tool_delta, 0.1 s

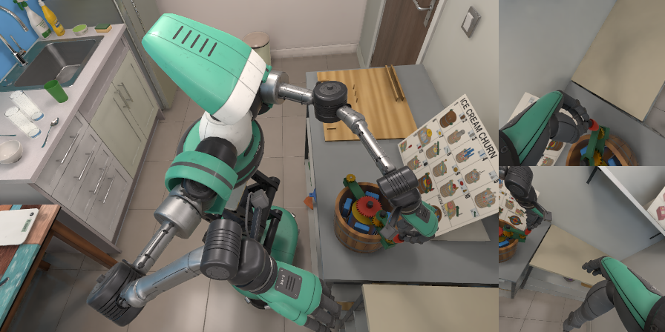R 19 573 127, 0 100 0, 94 0 -33, 96, tips 15 -12 123, 21 106 124, 4 106 125, -13 107 122, -28 104 102. L 312 759 311, -9 98 16, -88 -16 44, 0, tips 15 -42 123, 24 -56 125, 6 -55 125, -10 -42 60, -22 -41 54. Base. Camera 1004, -10 80 60, 99 13 0

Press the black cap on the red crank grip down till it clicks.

R500503500500500500500t500500500 L499499517498498500500t500497500i499503500m500502499r500500500l500501501 B500500500
